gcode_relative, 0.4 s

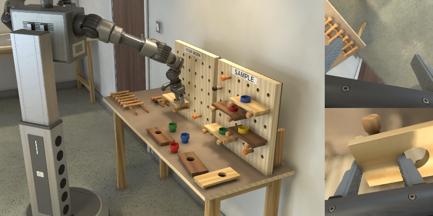R 465 -610 123, 19 -17 -97, 66 75 0, 54. L 373 105 588, 0 0 -100, 0 100 0, 110. Base. Camera -1809 -1429 1076, 86 35 -38, 38 -92 -1

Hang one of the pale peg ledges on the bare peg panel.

T1 G91 G1 X3.6 Y-3.6 Z-2.2 A0.0 B-0.1 C-0.3 S43.6
